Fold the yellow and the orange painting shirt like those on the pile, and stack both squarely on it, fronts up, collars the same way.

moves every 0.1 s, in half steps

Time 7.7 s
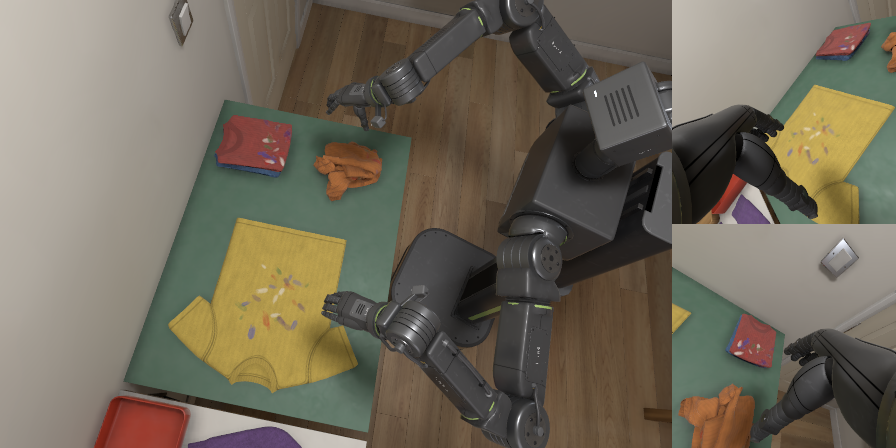C570 R518704389500600500412500547080t513490603i518589604m503590605r489590602l476588586e600650424 L521710275500600500588500453080t513510603i518411604m503410605r489410602l476412586e594700224

R503498500 L503498500
B500503501
B501509505
B503519510
B504528516
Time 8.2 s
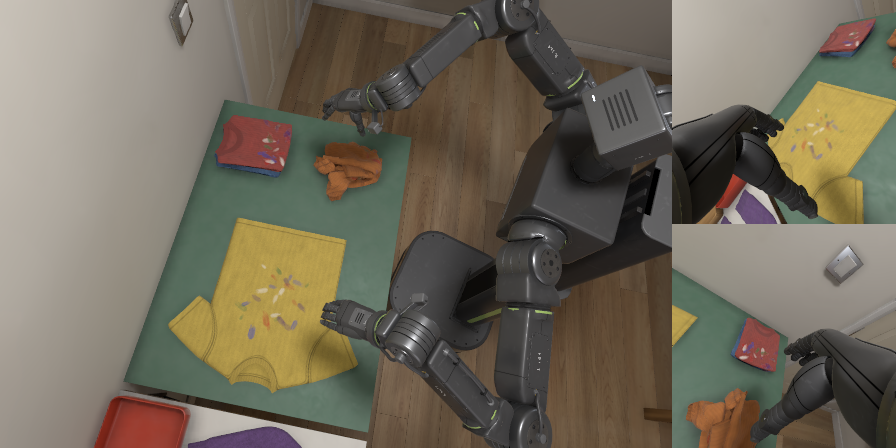C570 R515704383500600500411500545080t513490603i518589604m503590605r489590602l476588586e596650420 L520709269500600500589500455080t513510603i518411604m503410605r489410602l476412586e594700220

B505537520
B506544524
B507550527
B507554530
B507557531
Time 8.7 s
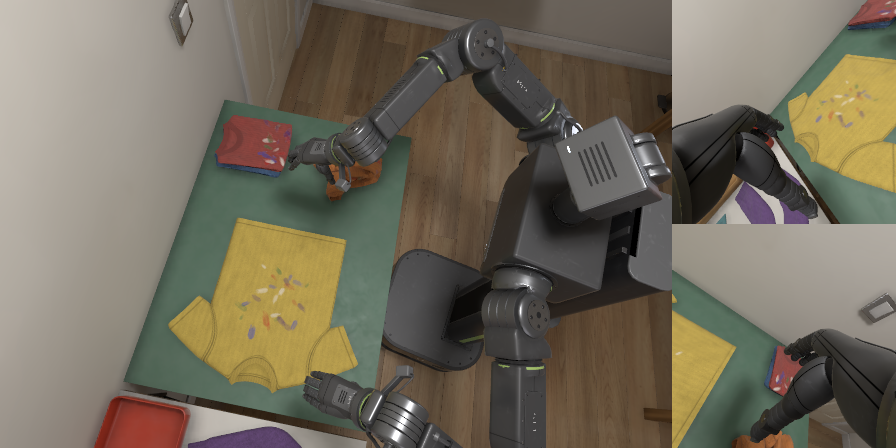C570 R496704347500600500407500536080t513490603i518589604m503590605r489590602l476588586e575650394 L512710234500600500593500464080t513510603i518411604m503410605r489410602l476412586e591700195

B507559532
R504498502 L504498502 B507559532
B507556531
B507553529
B506548526
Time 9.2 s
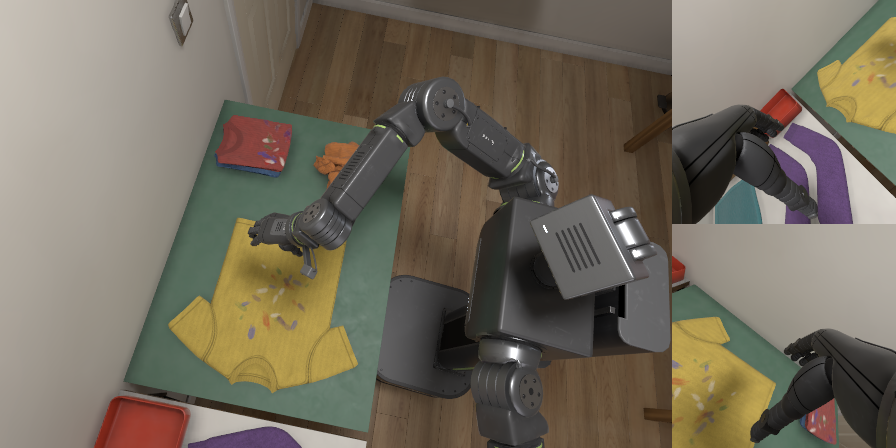C570 R479704303500600500403500525080t513490603i518589604m503590605r489590602l476588586e552650360 L508710193500600500597500475080t513510603i518411604m503410605r489410602l476412586e591700163

B505542523
B505534519
B504525514
B502516509
B501507504
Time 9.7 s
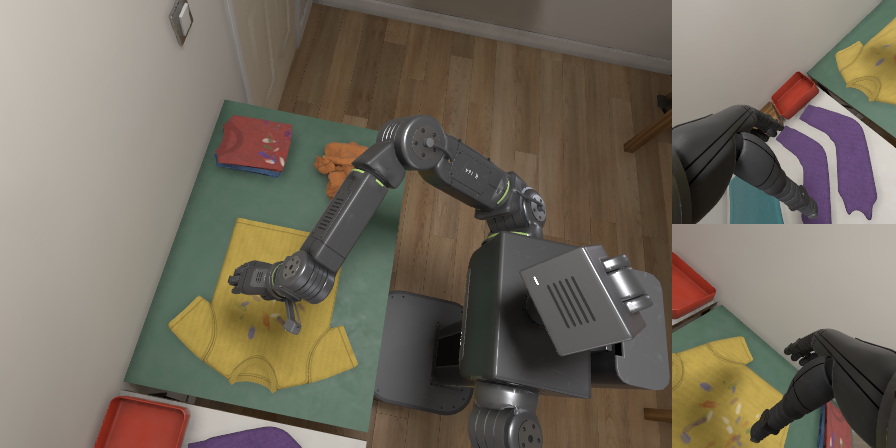C570 R473704282500600500402500519080t513490603i518589604m503590605r489590602l476588586e542650340 L508710174500600500598500481080t513510603i518411604m503410605r489410602l476412586e593700146

hold
hold
hold
hold
hold
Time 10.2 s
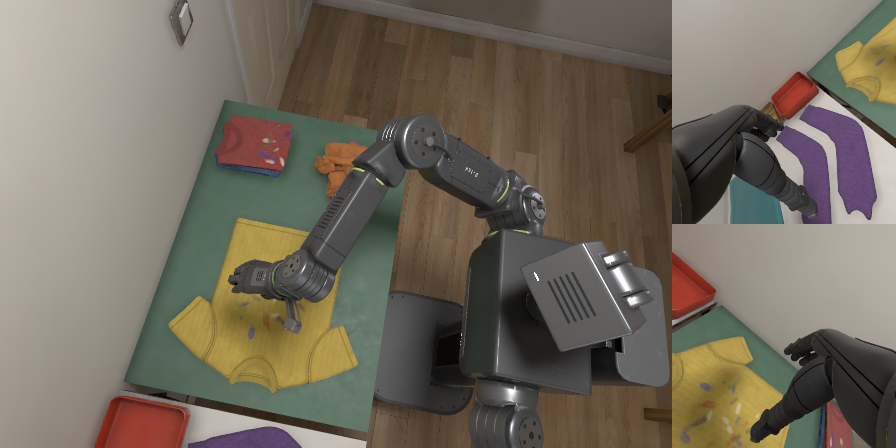C570 R473704282500600500402500520080t513490603i518589604m503590605r489590602l476588586e541650339 L508710174500600500598500480080t513510603i518411604m503410605r489410602l476412586e593700146

hold
hold
hold
R503500500497500500500
R506504486487502495500
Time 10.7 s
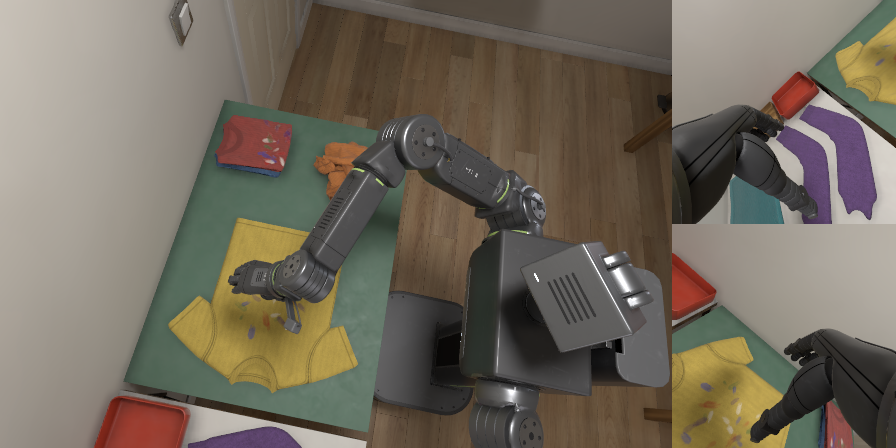C570 R473704282500600499402501520080t513490603i518589604m503590605r489590602l476588586e541650339 L508710174500600500598500481080t513510603i518411604m503410605r489410602l476412586e593700146

R513510464466508490500e493514504
R521516434439516480500e488524511
R528510404407526469500e485536519
R532490378375538452500e480552529
R526454368349554435500e479566536
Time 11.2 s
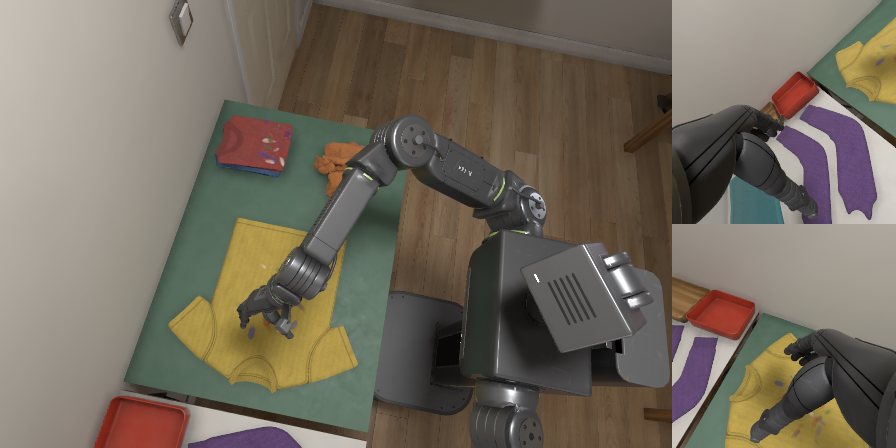C570 R478705262515581443410535525080t513490603i518589604m503590605r489590602l476588586e539656342 L508710174500600500598500481080t513510603i518411604m503410605r489410602l476412586e593700146

R508408379325572413500e478578542
R474364415308588391500e481590547
R429338478295600365500e486602553
R377342561285604345500e492610553
R336386650277606328500
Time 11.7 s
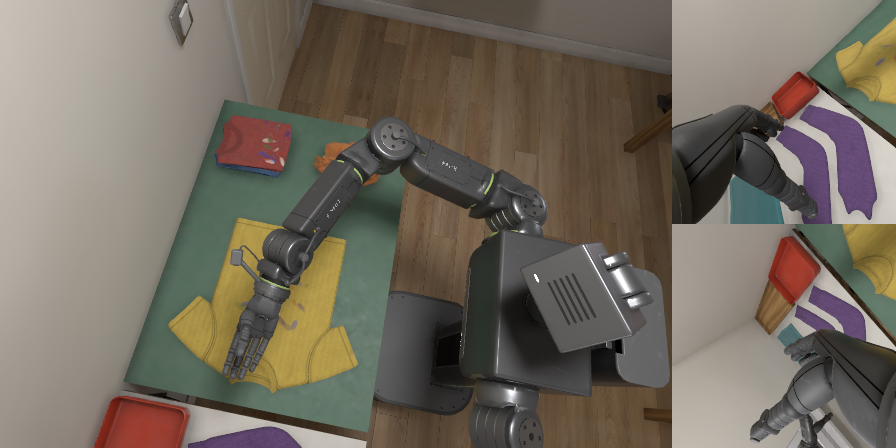C570 R465673251467454417478589460080t513490603i518589604m503590605r489590602l476588586e535673351 L508710174500600500598500481080t513510603i518411604m503410605r489410602l476412586e593700146

R315460727273604320500
R324554778271604319500
R363646797274604327500e522614548
R420720782283606338500e529608544
R482760747298610351500e536602540
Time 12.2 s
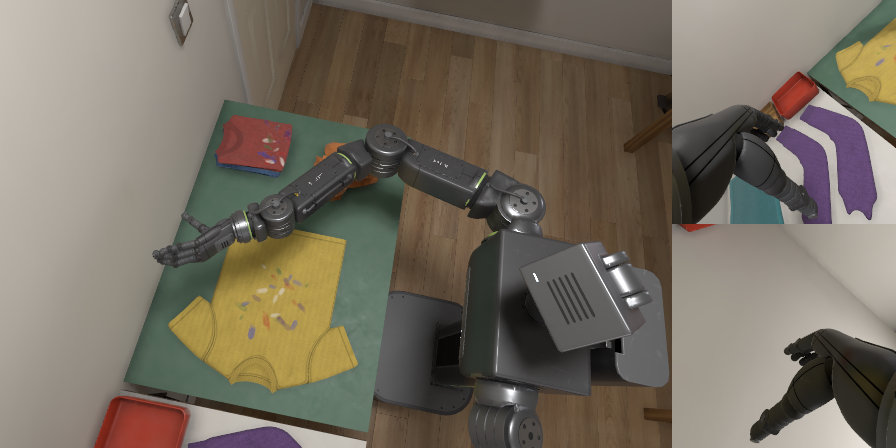C570 R432695311408522533462472412080t513490603i518589604m503590605r489590602l476588586e539696362 L508710174500600500598500481080t513510603i518411604m503410605r489410602l476412586e593700146

R537768700325612368500e538592533
R575750653355608383500e536576527
R596716613387600400500e532562520
R600674579413588417500e528548515
R591630555436572434500
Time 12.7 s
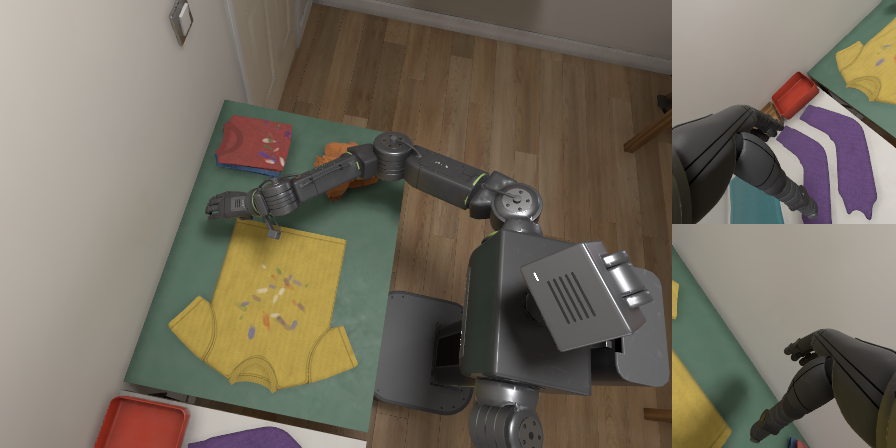C570 R449744339481597513402481499080t513490603i518589604m503590605r489590602l476588586e547712369 L508710174500600500598500481080t513510603i518411604m503410605r489410602l476412586e593700146

R571588536458554451500
R546550520477532469500
R522522509489516485500
hold
R504502502
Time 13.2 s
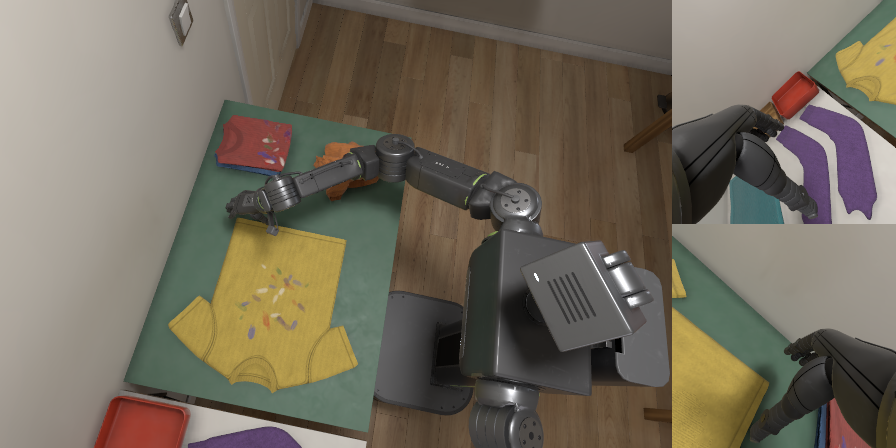C570 R457753341500600500402500519080t513490603i518589604m503590605r489590602l476588586e549716370 L508710174500600500598500481080t513510603i518411604m503410605r489410602l476412586e593700146

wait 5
R504498502
hold
hold
hold
hold
L501502499500498500500
L499506496503496500500
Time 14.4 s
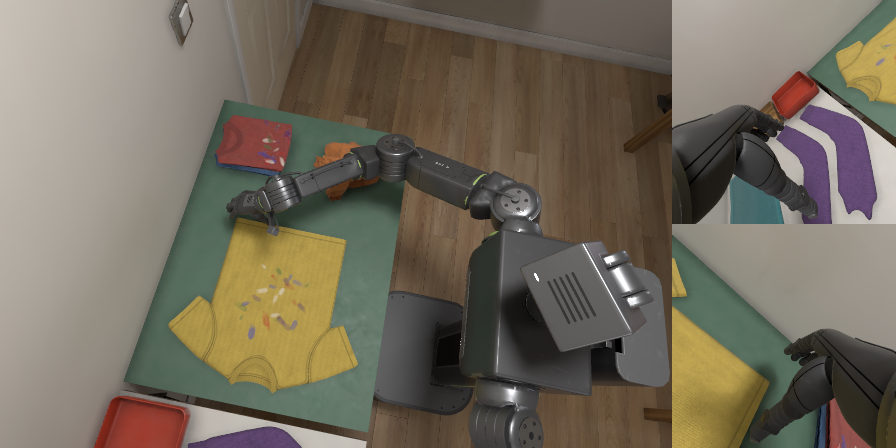C570 R457753342500600500402500519080t513490603i518589604m503590605r489590602l476588586e549716370 L508710174500600500598500481080t513510603i518411604m503410605r489410602l476412586e593700146

L496514493507494499500e499516501
L493524490510490499500e496528504
L488534487514486498500e491536505
L482544486517484498500e488542508
R503498503 L476554489519482497500e487548509
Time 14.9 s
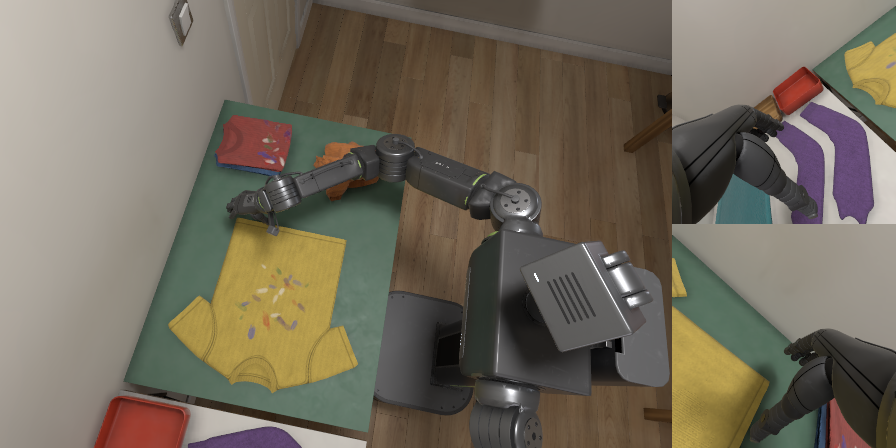C570 R457753341500600500402500519080t513490603i518589604m503590605r489590602l476588586e549716370 L505717171501599510599500490080t513510603i518411604m503410605r489410602l476412586e593705147

L472564496521482497500e482556513
L466574504524482494500e477562516
L460582515526482493500e465568521
L449588530526484493500e454572526
L441592548524488491500e443572530
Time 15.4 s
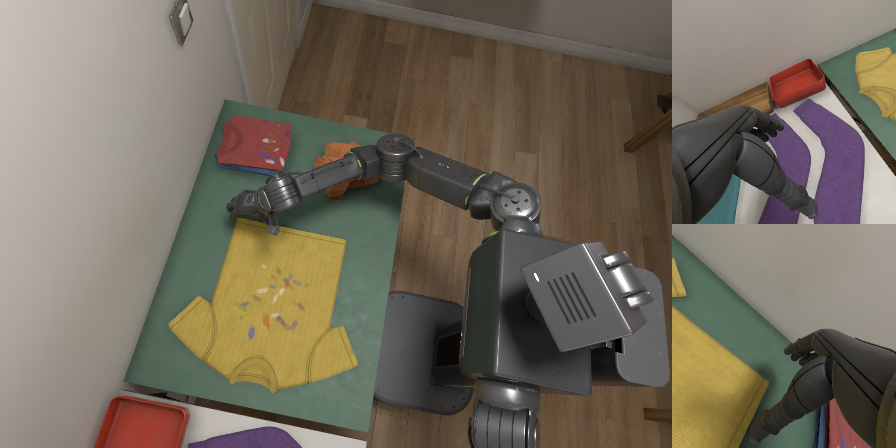C570 R457753342500600500402500519080t513490603i518589604m503590605r489590602l476588586e549716370 L496734174504596528600495502080t513510603i518411604m503410605r489410602l476412586e587718150

L435592568523492490500e432570535
L430590589520496490500e422566542
L424584610517500492500e412560549
L421574627513504493500e403548551
L420560641507510493500e396538555
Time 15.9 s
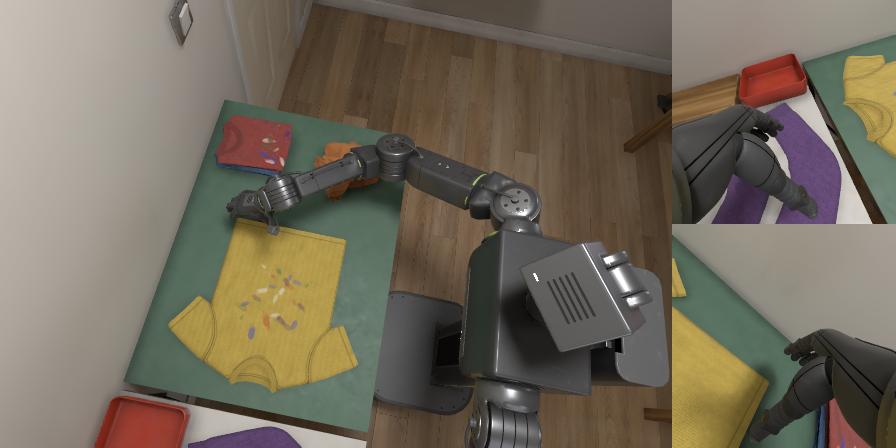C570 R457753342500600500402500519080t513490603i518589604m503590605r489590602l476588586e549716370 L480752195512591541599486502080t513510603i518411604m503410605r489410602l476412586e570732159

L421546648502512496500e390524557
L427534651494516500500e388512562
L431522647490516504500e391496559
L439510640484516506500e394482559
L443500628480516510500e400472557
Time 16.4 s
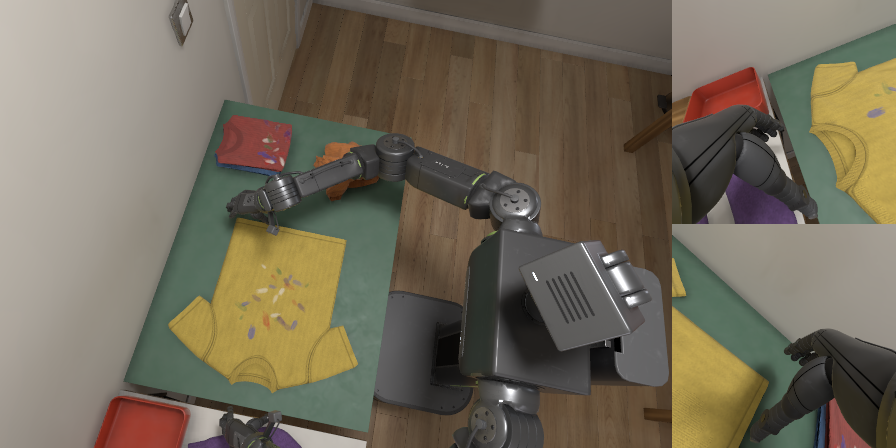C570 R457753342500600500402500519080t513490603i518589604m503590605r489590602l476588586e549716370 L465759226517593533599485491080t513510603i518411604m503410605r489410602l476412586e547733171

L448494612475516512500e407462553
L453488597474514516500e414454549
L457482580472512517500e424450545
L460480563474510519500e436450540
L465478548475508517500e445452537
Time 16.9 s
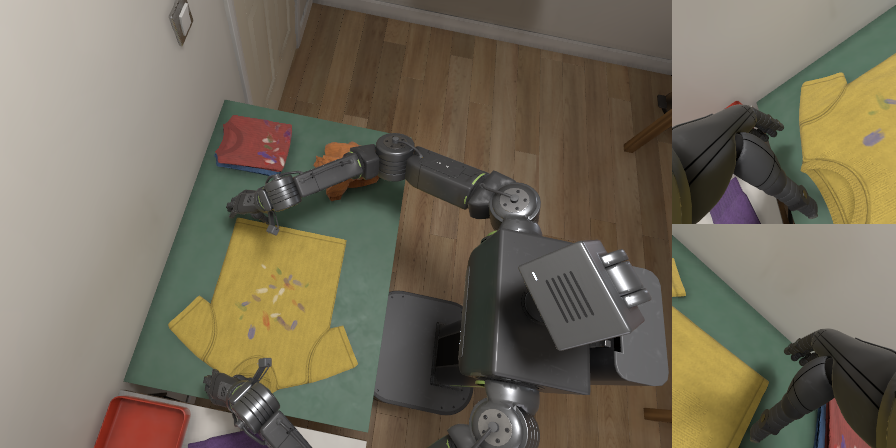C570 R457753342500600500402500519080t513490603i518589604m503590605r489590602l476588586e549716370 L455757243509599513598493484080t513510603i518411604m503410605r489410602l476412586e530724181

L469480534478506515500e456454529
L473480524481506515500e465460524
L479484516484504512500e474468519
L487486509490502509500e481478515
L494492505
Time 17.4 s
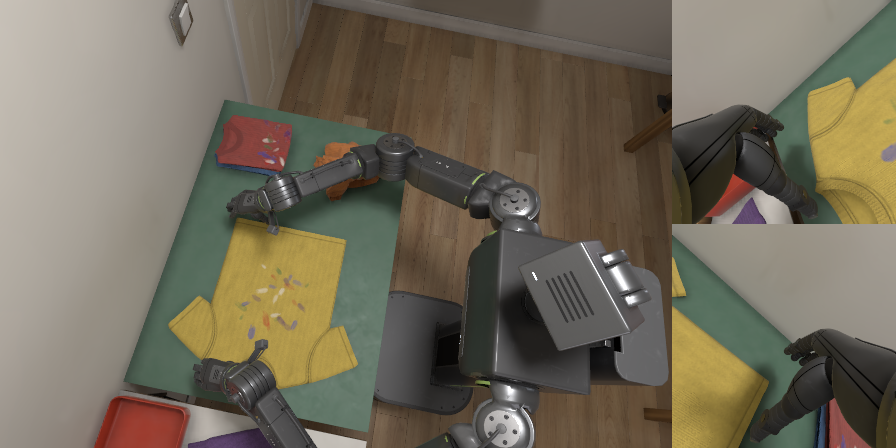C570 R457753342500600500402500519080t513490603i518589604m503590605r489590602l476588586e549716370 L449754248501600501598500481080t513510603i518411604m503410605r489410602l476412586e523716186

L499496501497500503500
hold
hold
L503498500
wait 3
L503498500
L506496500
hold
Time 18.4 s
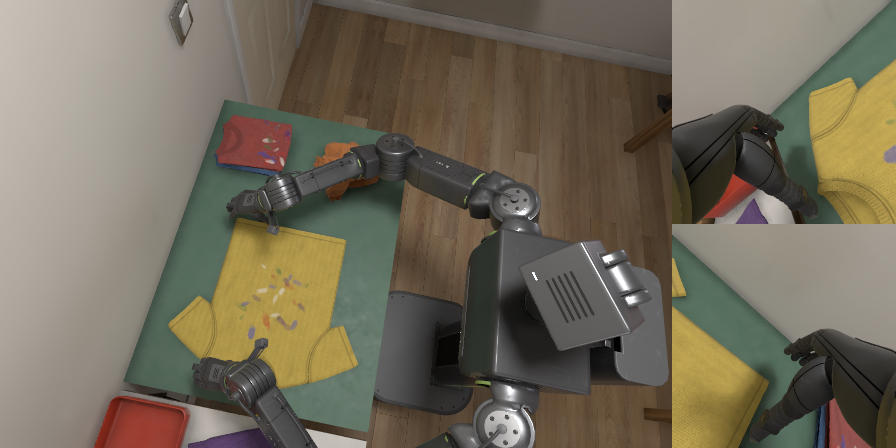C570 R457753342500600500402500519080t513490603i518589604m503590605r489590602l476588586e549716370 L449753248500600500598500481080t513510603i518411604m503410605r489410602l476412586e522715186

hold
hold
R500504500t500502501i500498501m500498500r500498500l500499501 L499504501t500498501i500502501m500502500r500502500l500501501
R497512503t500507501i500493501m500492500r500492500l500494503 L496512504t500493501i500507501m500508500r500508500l500505503
R491522508t500511501i500488501m500488500r500488500l500491504 L493524507t500489501i500512501m500512500r500512500l500509504
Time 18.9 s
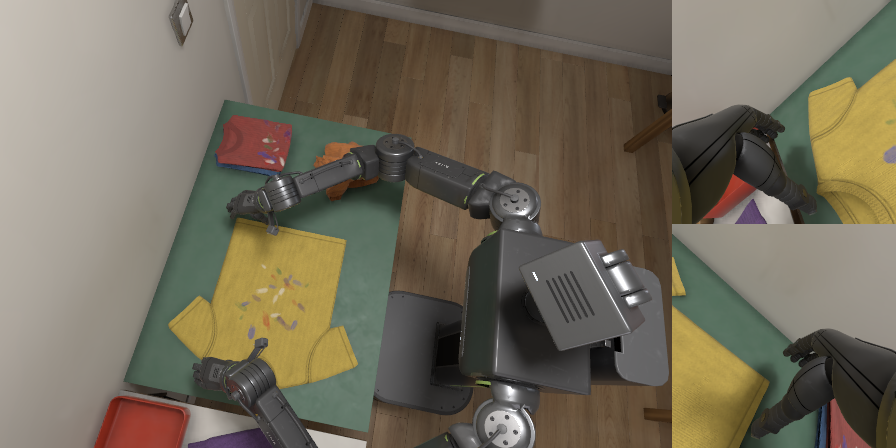C570 R457755342500600500402500519077t513494604i518584606m503585605r490585602l476584588e549716370 L449754248500600500598500481077t513506604i518416606m503415605r490415602l476415587e522716186

R485532511t500512500i500488500m500488500r500488500 L488532508t500488500i500512500m500512500r500512500l501509504
R481542515500500500500t500512500i500489500m500488500r500488500l501494503 L484542512t500488500i500511500m500512500r500512500l501508503
R479548516i500495500r500493500l501493502 L482546513i500505500r500507500l500507502
R479550516t500511500i500494500m500496500r500493500l500491502 L481550512t500489500i500506500m500504500r500507500l500508501
R482550516t500503500i500499500m500498500r500498500l500496501 L484550512t500497500i500501500m500502500r500502500l500504501
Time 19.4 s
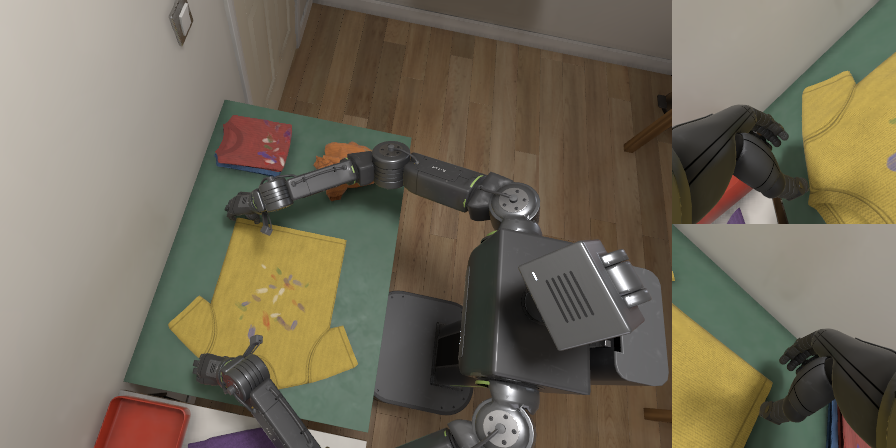C570 R452764345500600500402500519048t513510604i518570605m503571605r490570602l477572592e548719366 L445764250500600500598500481048t513490605i518430605m503429605r490430602l477429592e521719191

R487546512t500504500i500498500r500497500l500497500 L487548509t500496500i500502500r500503500l500503500
R490542509t501516498i500492499m500494499 L491542508t501484497i500508499m500506499
R493536507t499500500i500498500m500498500l500499500 L494536505t499500500i500502500m500502500
R497530503t500504500i500496500m500497500l500499500 L498530504t500495500i500504500m500503500
R500528503t499492500i500502500m500500501 L500528503t499508501i500498500m500499500
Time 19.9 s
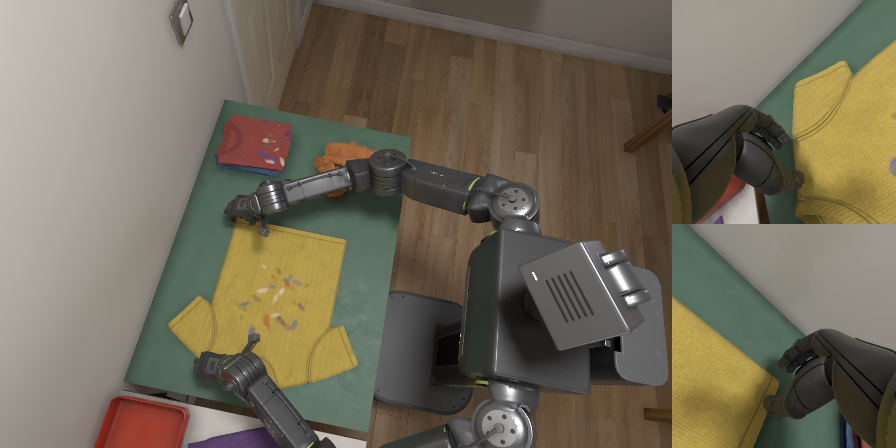C570 R450773347500600500402500519038t513516604i518566605m503567605r490568602l477570592e546721362 L443773252500600500598500481037t513483604i518434605m503433605r490432602l477431592e521723195

R501526501t500495500 L501526501
R501526501i500502500 L501524501i500498500
R501524501 L501524501t500503500
R501520501 L501522501
R501516501 L501518501
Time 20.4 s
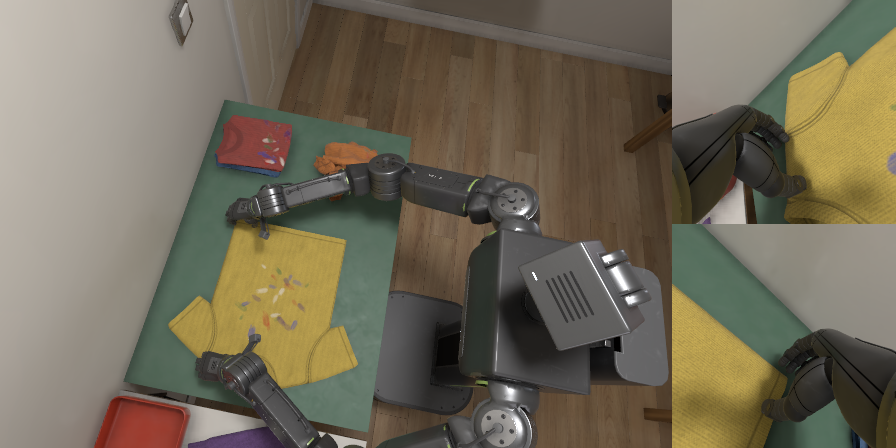C570 R450778347500600500402500519043t513511604i518568605m503567606r490568602l477569592e546723360 L443778252500600500598500481044t512489604i518432605m503432605r490432602l477431592e522725197

R501512501 L503512500
R501508501 L503508500
R503504500
hold
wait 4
R503498497
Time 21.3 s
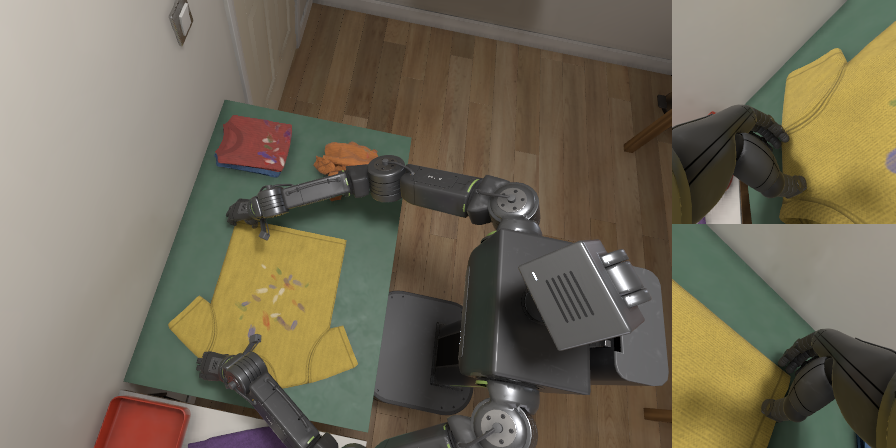C570 R450780347500600500402500519043t513511604i518568605m503567606r490568602l477569592e546724359 L443780252500600500598500481044t512489604i518432605m503432605r490432602l477431592e522726197

hold
hold
hold
R503500500 L503500500
R503502500 L503502500
R503506500 L503506500
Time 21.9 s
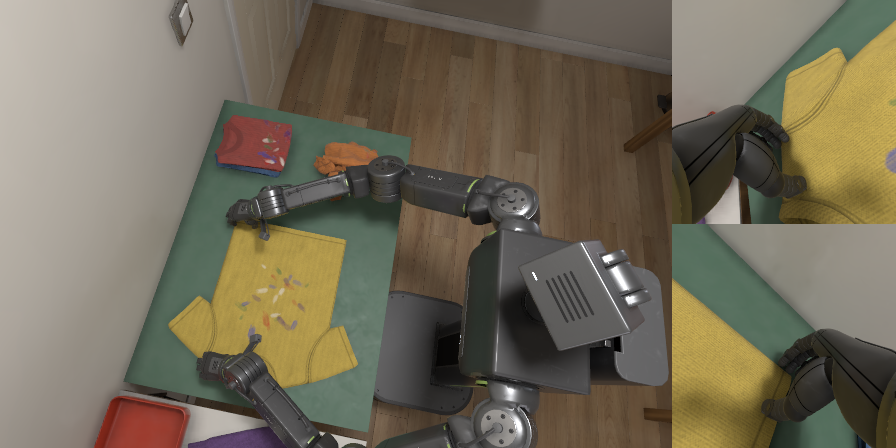C570 R450780347500600500402500519043t513511604i518568605m503567606r490568602l477569592e546724359 L443780252500600500598500481044t512489604i518432605m503432605r490432602l477431592e522726197

R503508500 L503510500
R504510499 L503512500
R504510499 L503512500
R504508499 L501508499
R503506500 L501506499
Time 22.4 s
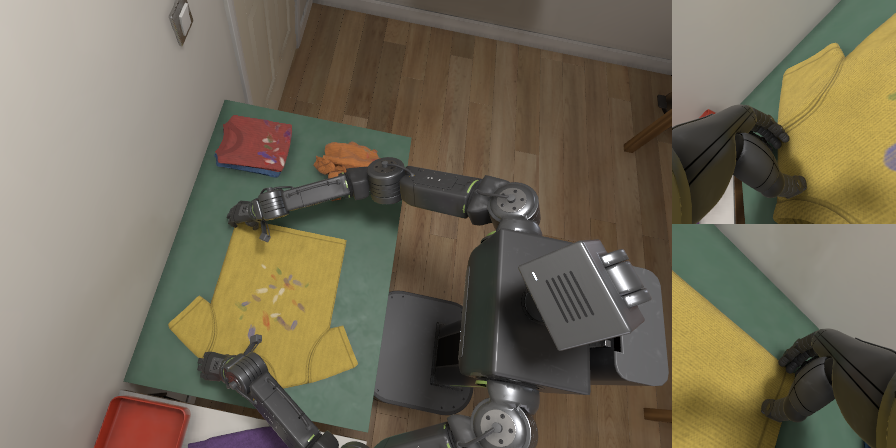C570 R450783347500600500402500519043t513511604i518568605m503567606r490568602l477569592e546725358 L443783252500600500598500481044t512489604i518432605m503432605r490432602l477431592e522727198

hold
hold
Rm500501499
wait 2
R503500500 L503500500
R503502500 L503502500
R503504500 L503504500t501500500
hold
